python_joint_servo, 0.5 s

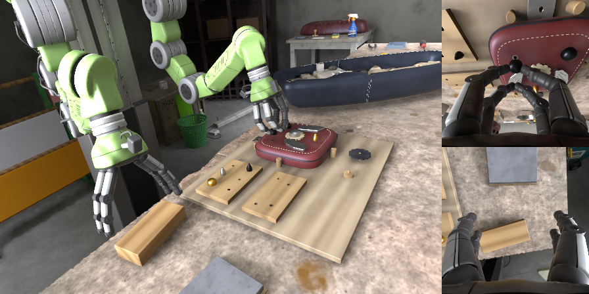R joints 17 -29 75 79 130 134 -152, 481 -321 135, 31 -9 -94, -10 -99 7, 126, tips 18 -74 147, 18 74 147, -18 74 147, -18 -74 147. L joints -6 -12 45 94 128 138 37, 516 146 103, 34 -5 -94, 12 99 -1, 16, tips 18 16 146, 18 -16 146, -18 -6 146, -18 5 147. Torso joints 750. Base. Camera 899 -543 472, -59 66 -47, 78 61 -12
right.servo_j([0.301, -0.504, 1.310, 1.374, 2.277, 2.339, -2.652])
right.gripper.move(0.126)
right.move_thumb(0.018, -0.074, 0.147)
right.move_index(0.018, 0.074, 0.147)
right.move_middle(-0.018, 0.074, 0.147)
right.move_ring(-0.018, -0.074, 0.147)
left.servo_j([-0.112, -0.205, 0.792, 1.645, 2.235, 2.409, 0.649])
left.gripper.move(0.016)
left.move_thumb(0.018, 0.016, 0.146)
left.move_index(0.018, -0.016, 0.146)
left.move_middle(-0.018, -0.006, 0.146)
left.move_ring(-0.018, 0.005, 0.147)
torso.move(0.750)
base.move(0.000, 0.000, 0.000)

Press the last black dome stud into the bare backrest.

left.servo_j([-0.120, -0.200, 0.758, 1.649, 2.248, 2.372, 0.685])
left.gripper.move(0.002)
left.move_thumb(0.018, 0.005, 0.141)
left.move_index(0.016, 0.001, 0.139)
left.move_middle(-0.018, 0.013, 0.137)
left.move_ring(-0.018, -0.014, 0.137)
